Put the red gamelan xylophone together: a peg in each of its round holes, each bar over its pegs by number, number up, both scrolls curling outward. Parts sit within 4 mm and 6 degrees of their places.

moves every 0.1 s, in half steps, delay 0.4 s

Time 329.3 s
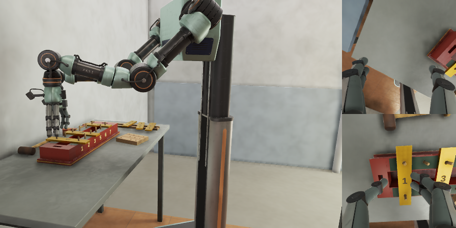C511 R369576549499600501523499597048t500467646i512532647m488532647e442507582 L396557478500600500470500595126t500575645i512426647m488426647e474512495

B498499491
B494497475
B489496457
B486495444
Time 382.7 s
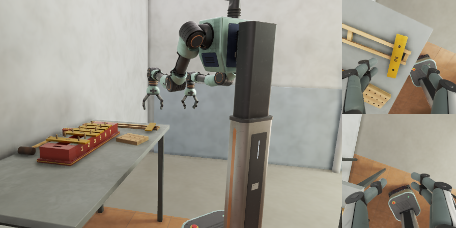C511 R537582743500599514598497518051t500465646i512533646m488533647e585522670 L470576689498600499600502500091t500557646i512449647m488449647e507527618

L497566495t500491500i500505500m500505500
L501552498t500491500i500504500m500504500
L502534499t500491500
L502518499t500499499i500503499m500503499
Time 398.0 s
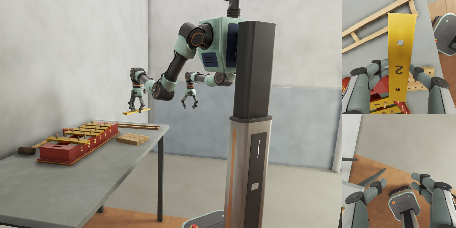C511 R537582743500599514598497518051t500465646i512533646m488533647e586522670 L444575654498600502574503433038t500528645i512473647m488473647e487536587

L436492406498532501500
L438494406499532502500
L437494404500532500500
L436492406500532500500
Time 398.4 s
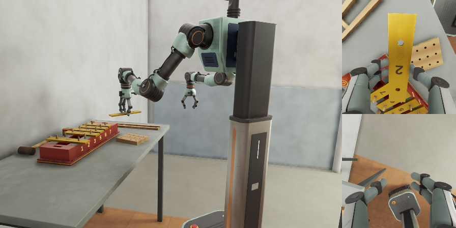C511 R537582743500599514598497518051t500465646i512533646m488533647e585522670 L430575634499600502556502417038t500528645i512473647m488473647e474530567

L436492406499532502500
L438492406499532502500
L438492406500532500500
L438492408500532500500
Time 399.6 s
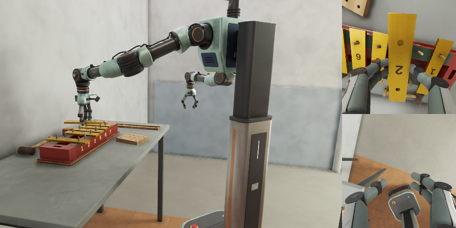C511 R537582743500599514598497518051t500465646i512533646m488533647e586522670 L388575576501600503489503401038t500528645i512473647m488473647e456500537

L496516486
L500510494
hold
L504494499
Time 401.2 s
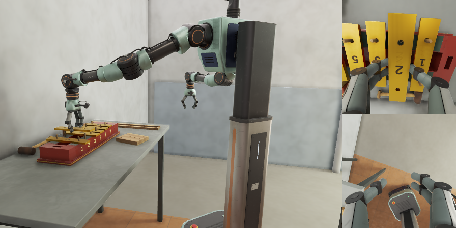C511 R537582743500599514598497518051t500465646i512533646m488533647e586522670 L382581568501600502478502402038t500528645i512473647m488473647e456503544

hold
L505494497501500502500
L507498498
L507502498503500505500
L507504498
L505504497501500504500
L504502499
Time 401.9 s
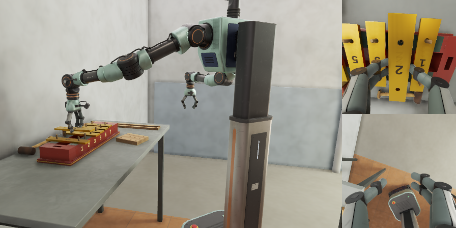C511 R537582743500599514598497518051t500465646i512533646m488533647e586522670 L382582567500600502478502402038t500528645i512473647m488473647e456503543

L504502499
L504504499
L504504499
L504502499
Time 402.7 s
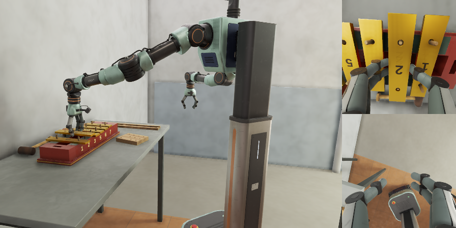C511 R537582743500599514598497518051t500465646i512533646m488533647e586522670 L382587567498600503478503402038t500528645i512473647m488473647e457505543

L504502499
L504504499t500475491i500520493m500521493
L504502499
L504502499
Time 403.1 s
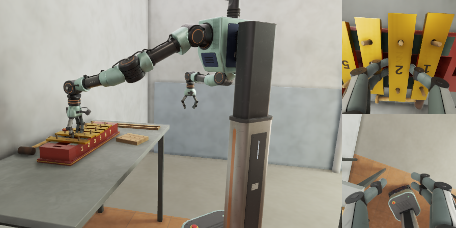C511 R537582743500599514598497518051t500465646i512533646m488533647e586522670 L382589567498600503478503402038t500528645i512473647m488473647e457507545

L506502500
hold
hold
hold
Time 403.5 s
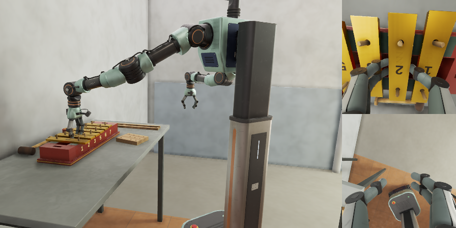C511 R537582743500599514598497518051t500465646i512533646m488533647e586522670 L382591567497600504478503402038t500528645i512474646m488473647e457507546

hold
L504492499
hold
hold
hold
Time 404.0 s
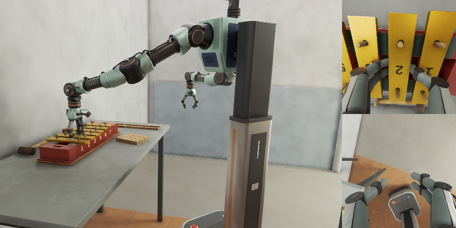C511 R537582743500599514598497518051t500465646i512533646m488533647e586522671 L382591567498600504478503402038t500528645i512473646m488473647e457508546

hold
L504492499
hold
hold
R486498490 L504498499t500482495i500514496m500515496
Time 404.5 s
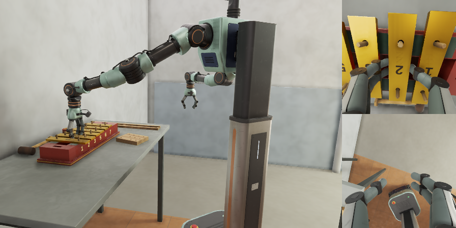C511 R537582743500599514598497518051t500465646i512533646m488533647e586522670 L382591567498600503478503402038t500528645i512473646m488473647e457508546

R469498478 L504500499t500495499i500504499m500504499
R460496473 Lt500501500i500499500m500499500
R465498477 Lt500502500i500497500m500498500
R479498485 L502498499t500503500i500496500m500496500
L504496499t500504500i500496500m500496500
L504484501i500495500m500496500
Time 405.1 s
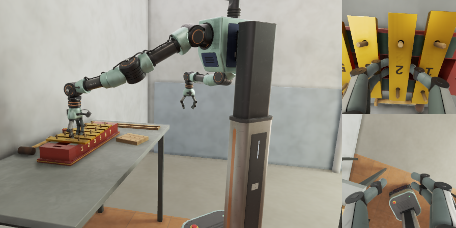C511 R533582740500599514598497518051t500465646i512533646m488533647e582520669 L382591567497600504478503402039t500529646i512473646m488473647e457508546

L504470501t500505500m500495500
L502450499t500504500i500496500
L501438502t500501500i500499500
L492440521
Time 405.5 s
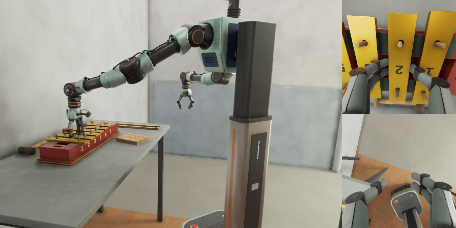C511 R528582738500599514598497518051t500465646i512533646m488533647e580519668 L382591567497600504478503402041t500530645i512472646m488472647e457507546

L481450536t500499500
L480470540m500501500
L484488533
L494498519
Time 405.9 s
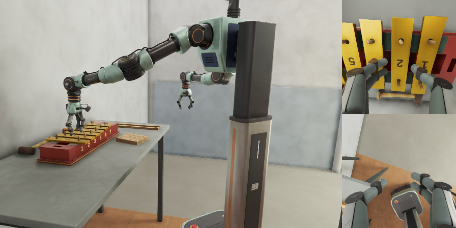C511 R529582738500599514598497518051t500465646i512533646m488533647e580519668 L382581568497600503478502402050t500535646i512468646m488467647e456502541

L501496504
hold
hold
hold
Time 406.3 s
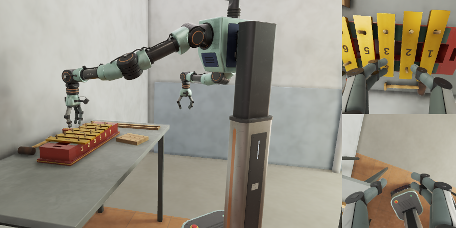C511 R528582738500599514598497518051t500465646i512533646m488533647e580519668 L377576576498600503478503402049t500534646i512468646m488468647e454504551

hold
R504500501 L502498501
R504500501
R504498501 L504498499
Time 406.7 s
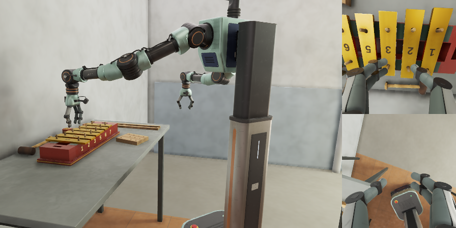C511 R529582737500599514598497518051t500465646i512533646m488533647e580520668 L377576576497600503478503402049t500534646i512468646m488468647e454504551

hold
hold
R502498499
B501500502
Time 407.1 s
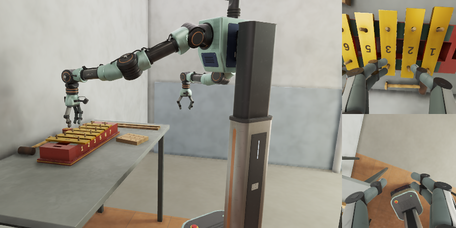C511 R529582738500599514598497518051t500465646i512533646m488533647e580519669 L377576576497600503478503402049t500534646i512468646m488468647e454504551

B503500507
B506500514
B510501522
B514501529
B517501537
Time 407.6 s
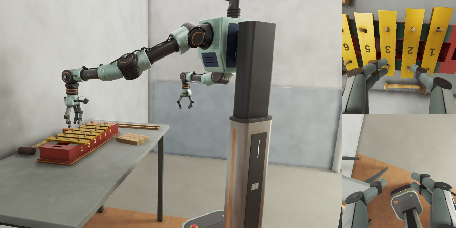C511 R527582738500599514598497518051t500465646i512533646m488533647e579519669 L377577575497600503479503402049t500534646i512468646m488468647e454504550

B520501544
B522502549
B525502556
B527503560
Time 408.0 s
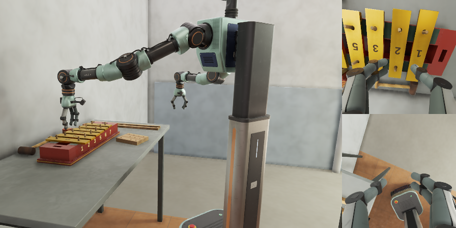C511 R511582737499599514596497527051t500465646i512533646m488533647e569519673 L375577562497600503487503401049t500534646i512468646m488468647e454504544

B530503567
B532503571
B534503575
B536504579
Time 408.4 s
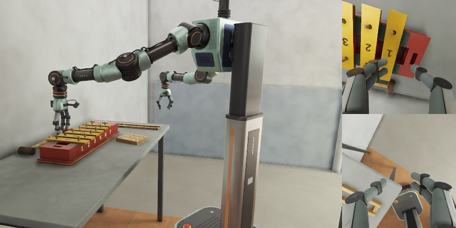C511 R481582732496599514591497542051t500465646i512533646m488533647e548519678 L375576537497600503504503400049t500534646i512468646m488468647e455504532

B537505582
B538505583
B538504585
B538504585
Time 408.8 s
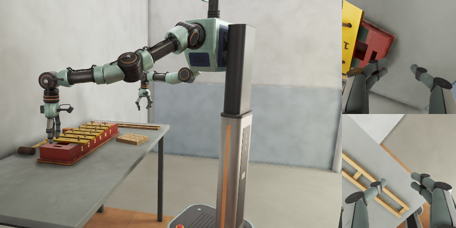C511 R441582717493599513579497561051t500465646i512533646m488533647e519519679 L381576503496600502526503403049t500534646i512468646m488468647e461504516

B538504585
B538505585
B536504581
B536504581
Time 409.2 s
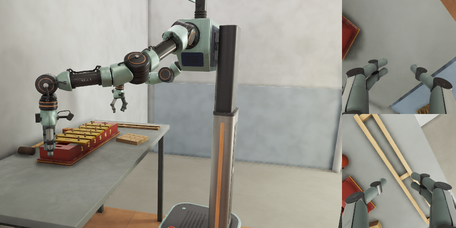C511 R402582690491599511562497579051t500465646i512533646m488533647e487519672 L396577468496600501549503413049t500534646i512468646m488468647e470504500

B535504578
B534504574
B531503569
B529502565
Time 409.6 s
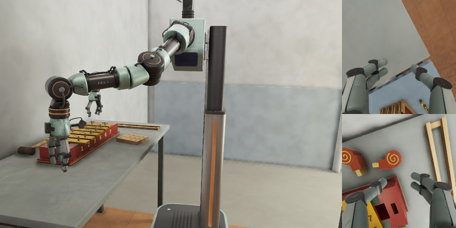C511 R371582654488599508540497591051t500465646i512533646m488533647e457519658 L420577437496600500569503428049t500534646i512468646m488468647e484504487

B527502561
B525502555
B522502548
B519502542
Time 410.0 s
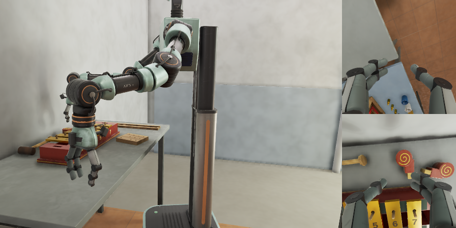C511 R352582618487599506520497598051t500465646i512533646m488533647e436519640 L446577417496600499582503443049t500534646i512468646m488468647e498504479

B516501535
B512501527
B509500521
B505500512
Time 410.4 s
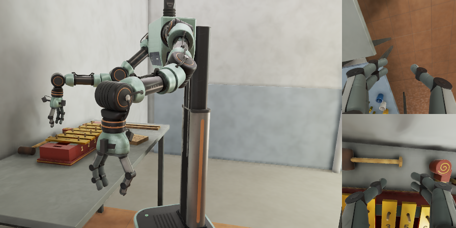C511 R343582591486599504505497600051t500465646i512533646m488533647e423519625 L466577406496600498590503456049t500534646i512468646m488468647e508504475

hold
hold
hold
hold
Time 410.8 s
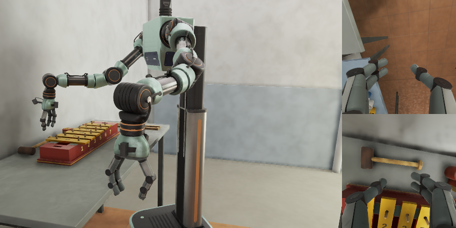C511 R341582579486599503499497600051t500465646i512533646m488533647e418519618 L476577402496600498593503462049t500534646i512468646m488468647e513504474

hold
R504498516498494501500t500496500i500505500m500505500
R509498532493488504500t500492500i500509500m500509500
R517500555488482507500m500508500
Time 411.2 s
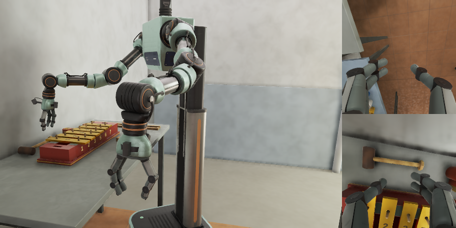C511 R341582579486599502499497600051t500465646i512533646m488533647e418519618 L476577402496600498593503462049t500534646i512468646m488468647e513504474

R521500571484476510500
R525502591481470513500
R525500599477464514500
R527500606476460516500
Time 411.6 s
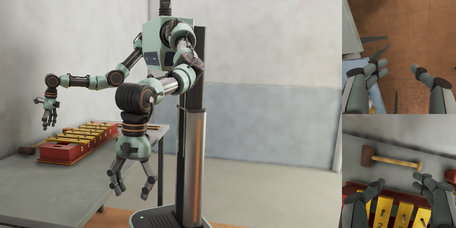C511 R342582584483599496491502600064t500459646i512540647m488540647e423527624 L475577402496600498593503462049t500534646i512468646m488468647e513504474

R525500606476462516500
R527500604477462514500
R527500604475460513500
R528500602475460513500
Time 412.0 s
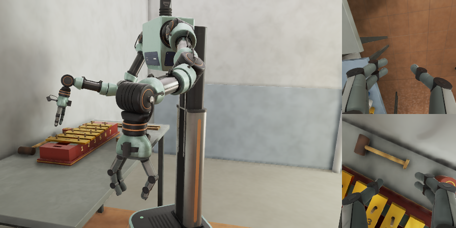C511 R348582604476594477465514593068t500457646i512542646m488542647e435540646 L476577402496600498593503462049t500534646i512468646m488468647e513504474

R527502604475462513500
R526500602475462513500
R526500602475462513500
R526502602475460515500
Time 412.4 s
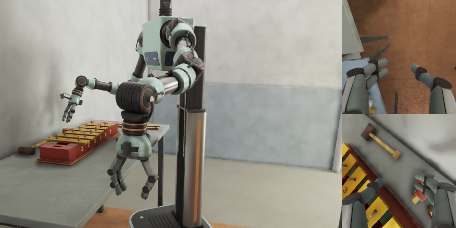C511 R354582626476586454439523575068t500457646i512542646m488542647e441539681 L476577402496600498593503462049t500534646i512468646m488468647e513504474

R523504599475460515500
R520508587475460515500
R517512570476464516500
R514518558482474511500
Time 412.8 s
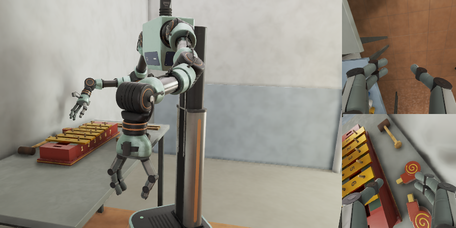C511 R359583647484574435418526550068t500457646i512542646m488542647e444525707 L476576403496600498593503462049t500534646i512468646m488468647e512504474

R514526550490486505500
R511530533497494503500
R507530517
R505520506
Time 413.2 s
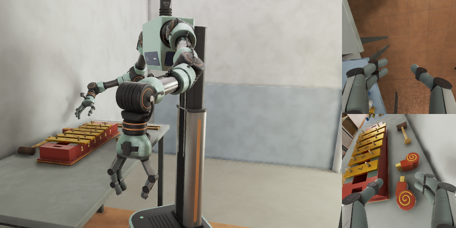C511 R363586663495561421406523524068t500457646i512542646m488542647e441521710 L476576403496600498593503462049t500534646i512468646m488468647e512504474

R503508503
hold
hold
hold
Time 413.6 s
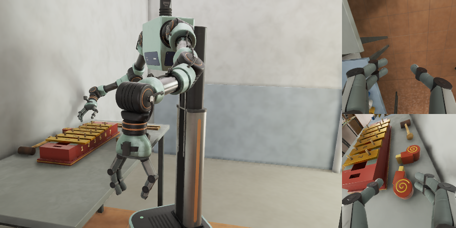C511 R365592668496560420405523521068t500457646i512542646m488542647e439523707 L476576403496600498593503462049t500534646i512468646m488468647e512504474

hold
hold
R502498501
hold
R502498501
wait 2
R502516501
R502536499
R501544496
R501540498
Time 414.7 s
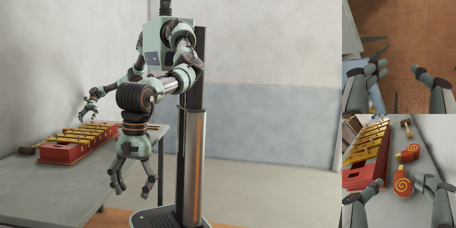C511 R365592668496560420405522522068t500457646i512542646m488542647e439523707 L476576403496600498593503462049t500534646i512468646m488468647e512504474

R502538501
R504532501
R501518502
hold
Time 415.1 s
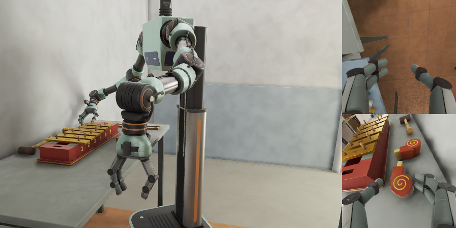C511 R365599667496560420405523521068t500457646i512542646m488542647e436527701 L476576403496600498593503462049t500534646i512468646m488468647e512504474

R504504501
hold
Rt500504500i500496500m500496501
Rt500505500i500495500m500495501
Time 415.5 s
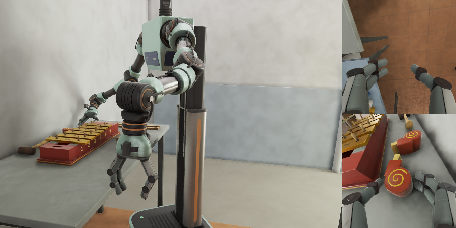C511 R365604667496560420405522521067t500457646i512542646m488540646e433528697 L476576403496600498593503462049t500534646i512468646m488468647e512504474

Rt500505500i500495500
Rt500505500i500495500m500495500
Rt500505500i500495500m500495500
Rt500505500i500495500m500495500
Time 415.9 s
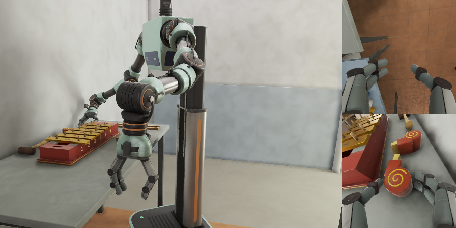C511 R364604667495560420405521522064t500459646i512540646m488540646e433528698 L476577403496600498593503462049t500534646i512468646m488468647e512504474

Rt500505500i500495500m500495500
Rt500500499i500495500m500500501
Rt500499500i500495500
Rt500506499i500497500m500496500
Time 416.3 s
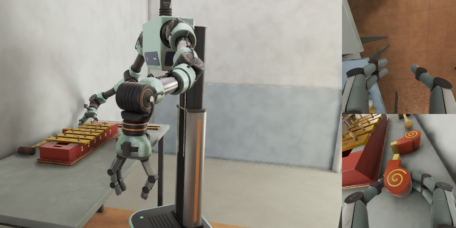C511 R364604667495560420405521522053t500465646i512534647m488536646e433528698 L476577403496600498593503462049t500534646i512468646m488468647e512504474

Rt500517496i500492498m500489498
Rt500526493i500485496m500482496
Rt500526492i500481495m500480496
Rt500526492i500480495m500479496
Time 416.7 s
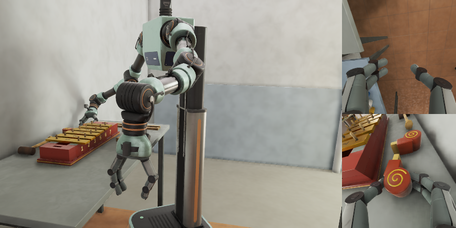C511 R365604667495560420405521522052t500464646i512530647m488536647e433528698 L476577403496600498593503462049t500534646i512468646m488468647e512504474

hold
hold
R503486503
R503468503501502498500
